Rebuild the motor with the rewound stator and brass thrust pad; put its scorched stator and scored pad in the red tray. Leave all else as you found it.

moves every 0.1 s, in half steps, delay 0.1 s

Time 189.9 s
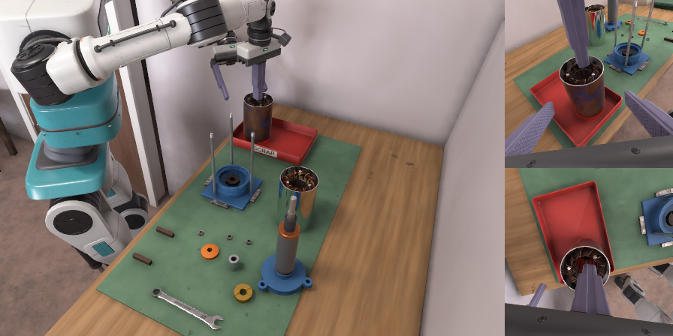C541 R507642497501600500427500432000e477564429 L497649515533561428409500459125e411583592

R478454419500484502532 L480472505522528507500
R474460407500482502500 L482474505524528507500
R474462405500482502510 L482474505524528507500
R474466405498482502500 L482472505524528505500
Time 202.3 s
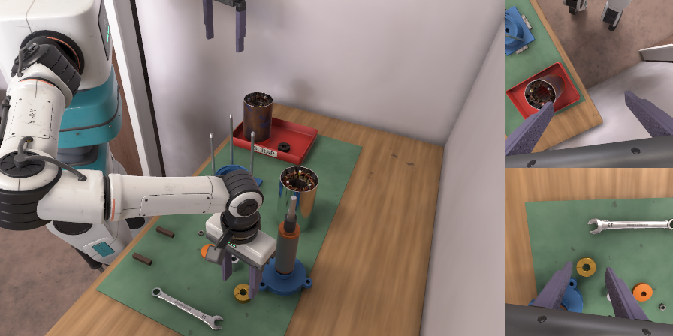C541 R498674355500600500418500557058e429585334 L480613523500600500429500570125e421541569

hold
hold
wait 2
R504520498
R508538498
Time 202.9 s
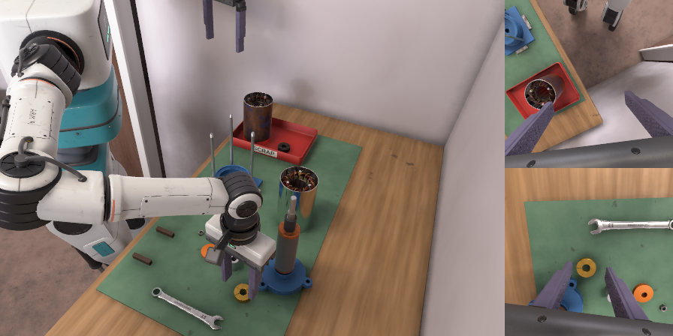C541 R498674355500600500418500557058e429585334 L480613523500600500429500570125e421541569

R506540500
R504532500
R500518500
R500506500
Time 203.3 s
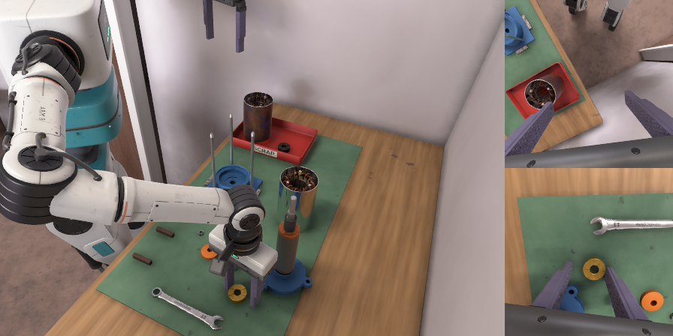C541 R499682354500600500418500557058e434584335 L480613523500600500429500570125e421541569

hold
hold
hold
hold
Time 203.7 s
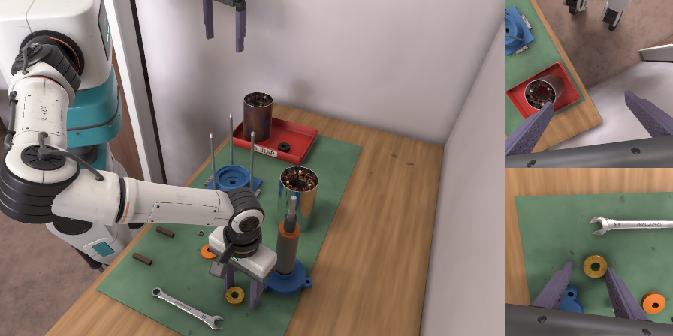C541 R499683354500600500418500557058e434584335 L480613523500600500429500570125e421541569

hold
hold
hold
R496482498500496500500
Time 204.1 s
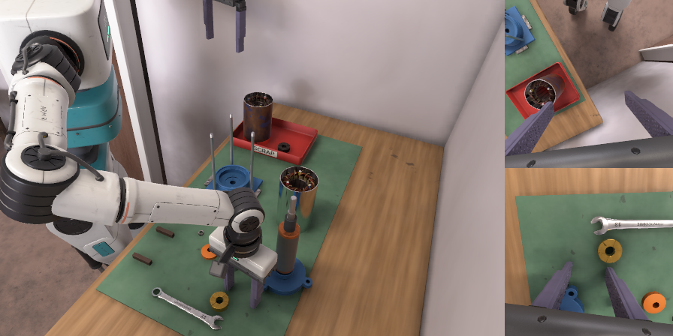C541 R500683354500600500418500557058e434584335 L480613523500600500429500570125e421541569

R488468495500490500500
R475468489500480500500
R465476486500472500500
R461484484500468500500e455510488
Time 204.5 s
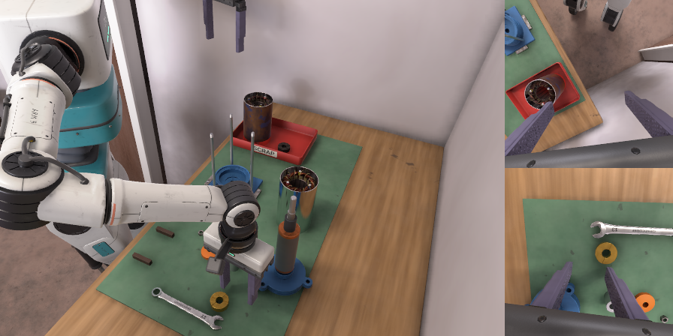C541 R497677353500600500414500550058e428586333 L480613523500600500429500570125e421541569

R461488486500470500500
R467492487500476502500
R478494491500482502500
R490498494498490500500
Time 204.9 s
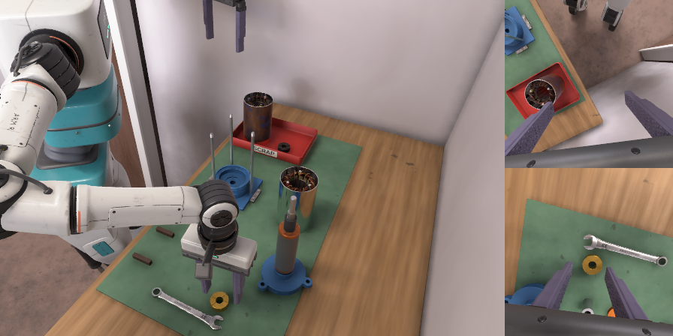C541 R489674350500600500405500530058e418588331 L480613523500600500429500570125e421541569

R498500498
hold
hold
R500520500
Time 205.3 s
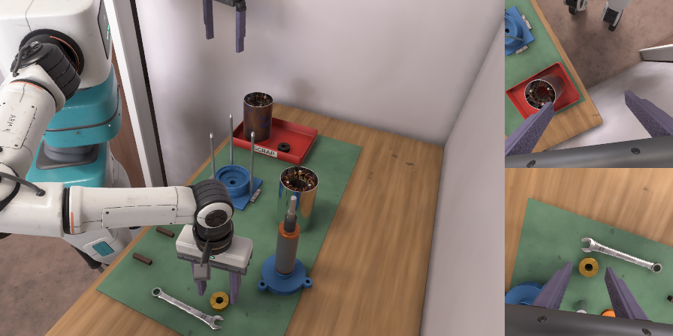C541 R487674349501600499403501526058e416589331 L480613523500600500429500570125e421541569

R500540498
R500542498
R500532500
R498518500
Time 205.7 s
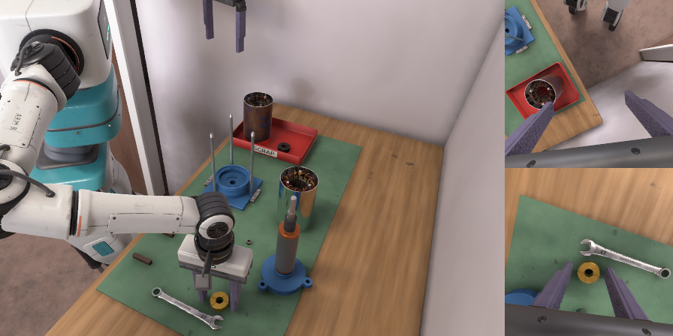C541 R487682349500600499403500526058e419588331 L480613523500600500429500570125e421541569

R500504500
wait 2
R500500500500500500460
R500500500500500500460
R500500500500500500460
hold
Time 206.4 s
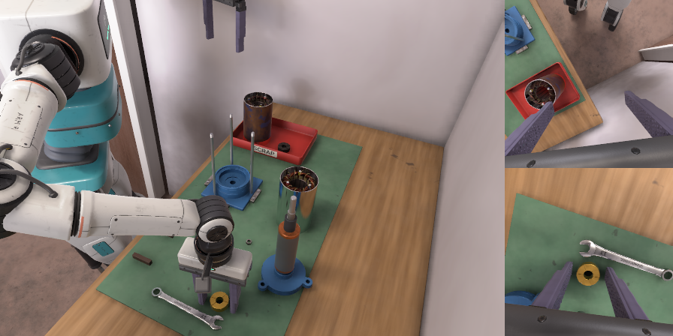C541 R487683349500600499404501526058e420587331 L480613523500600500429500570125e421541569

R500500500500500500460
R500500500500500500490
R500500500500500500490
R500500500500500500490
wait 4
R500478508500496500500
R501456520500490500500
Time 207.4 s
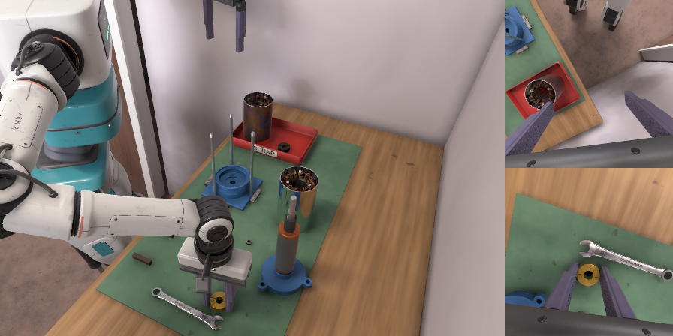C541 R487683349500600499404501526039e420587331 L480613523500600500429500570125e421541569

R502452546500480500500
R503456570500468502500
R506462582500464502500
R506470584502464500500
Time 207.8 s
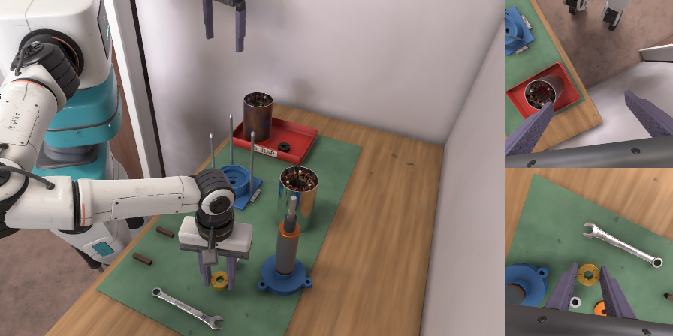C541 R488673358500600499401500511039e420587331 L480613523500600500429500570125e421541569

R504476584502462500500
R504480582500462500500
R504482582500464500500
R504480582502464502500
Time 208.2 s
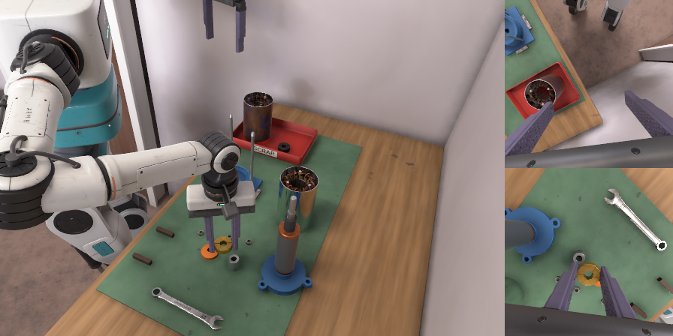C541 R489668377500600499402500482039e429584334 L480613523500600500429500570125e421541569

R504480582502462502500
R504482584500462500500
R504480584500464498500
R504480582502464500500
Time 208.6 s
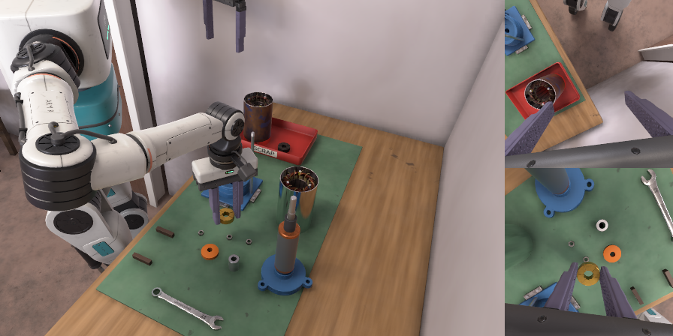C541 R489664395500600499411500455039e442581339 L480613523500600500429500570125e421541569

R504480582502464500500
R504482582500462500500e560478547
R504484582500462500500e561476555
R506484582502464500500e555482556
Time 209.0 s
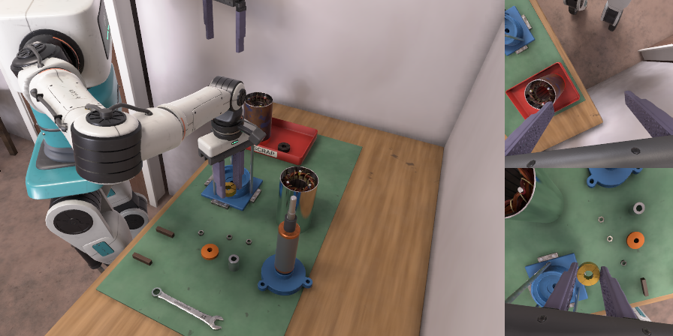C541 R490660414500600499427500432039e456577349 L480613523500600500429500570125e421541569

R506484582502464500500e551484558
R503486578502464500500e547484562
R503488566502470500500
R502492548500480500500
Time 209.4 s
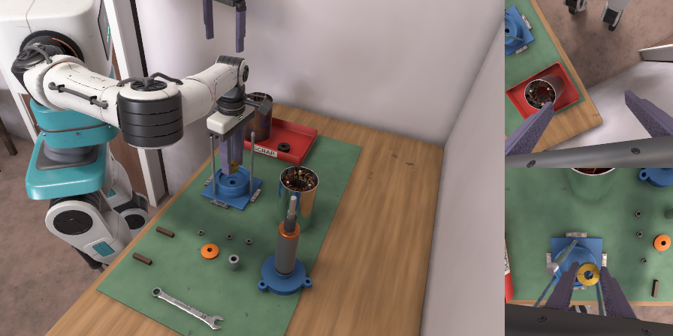C541 R491656432500600500449500414039e468572362 L480613523500600500429500570125e421541569

R501496524500490500500
hold
L500500500
R500500500
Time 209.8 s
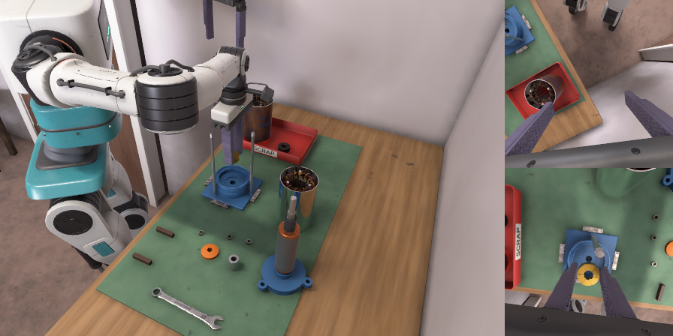C541 R491655438500600500458500409039e471571368 L480613523500600500429500570125e421541569

R500502500
R500512500
R500524498
R500530498
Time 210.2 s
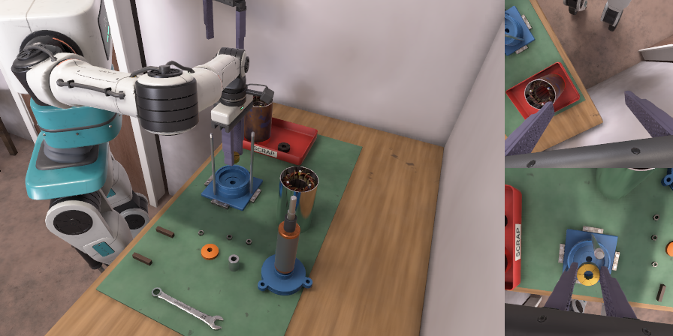C541 R491656438500600500457500410039e471572368 L480613524500600500429500570125e421541569

R502534500
R500536500
R500536500
R500532500
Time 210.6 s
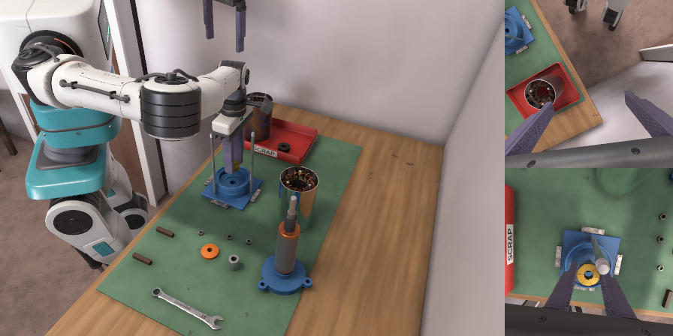C541 R491664438500600500457500410039e472575369 L480613524500600500429500570125e421541569

R500530500500498500500
R500518500
hold
hold
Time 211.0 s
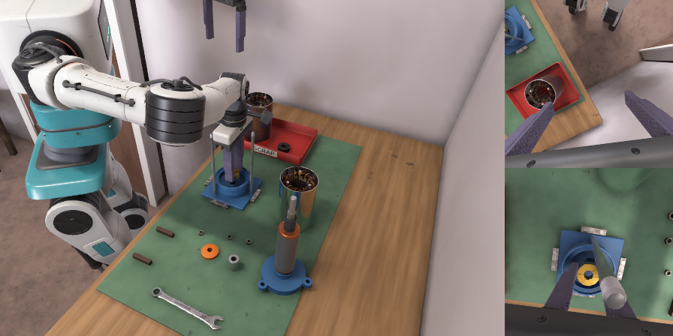C541 R491670438500600500458500409039e473578369 L480613523500600500429500570125e421541569

hold
hold
R500510500
R500520500500502500500
R500522502
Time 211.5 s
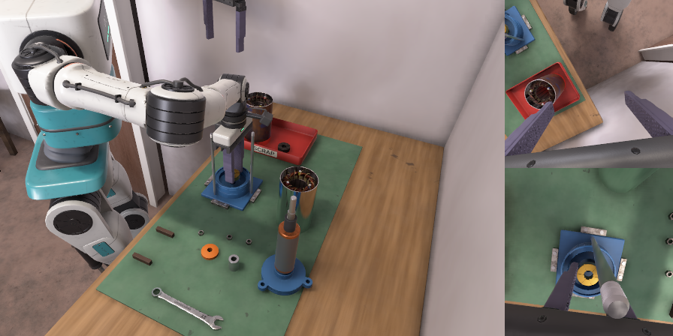C541 R491672438500600500458500409039e473579369 L480613523500600500429500570125e421541569

R500518502
R498516500
R500514500
hold
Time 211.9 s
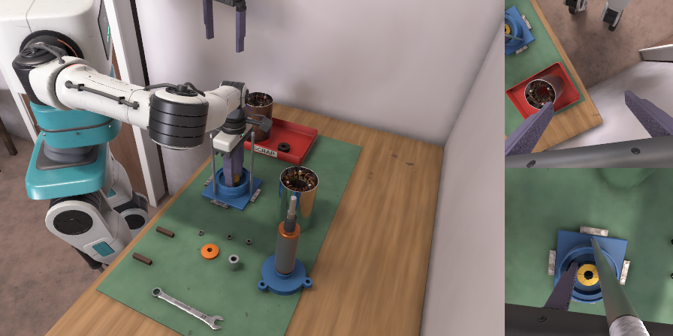C541 R491676438500600499457500410039e474581370 L480613523500600500429500570125e421541569

R500502500
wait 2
R500502500500500500510
R500502500500500500506
hold
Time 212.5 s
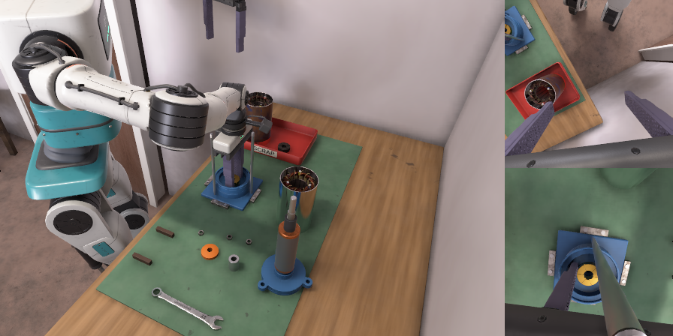C541 R491676438500600500457500410039e474581370 L480613523500600500429500570125e421541569

hold
hold
hold
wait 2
R500472500e498482498 L504500504500490500484
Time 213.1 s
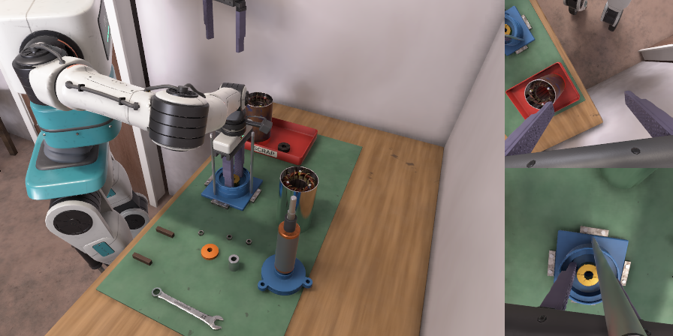C541 R491677438500600500457500410045e474581370 L480613523500600500429500570125e421541569

R500444500e494468492 L508500506500478500461
R500430500 L510500508500472500500
R498426500 L512500509500468500460
R500424500 L513500511500464500460
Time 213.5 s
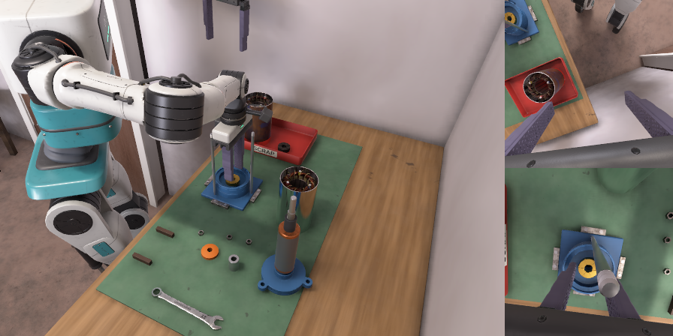C541 R491667438501600500457500410045e472576369 L482613525500600500420500560122e421541568

R500422500 L513500511500464500460
R500422500 L513500511500464500460
R500424500 L512500509500464500460
R500424500e492466500 L514500509500464500474
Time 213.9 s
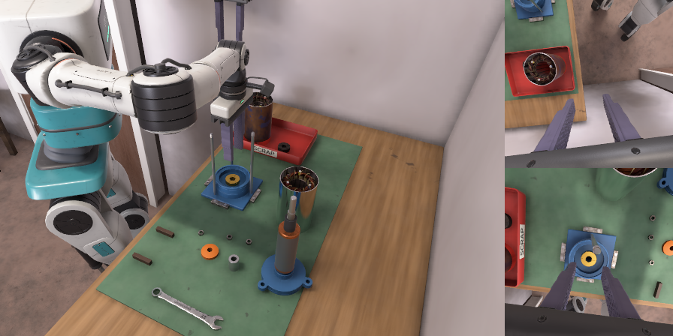C541 R491649438501600500457500410045e470570367 L485613527500600500406500535041e422541567

R500424502500500500503e492464502 L514500509500466500479
R500424504500498500500 L510500510500472500500
R502430506500492502521 L508500508500470498500
R505452518500480502500 L504500504500440500500e495484488
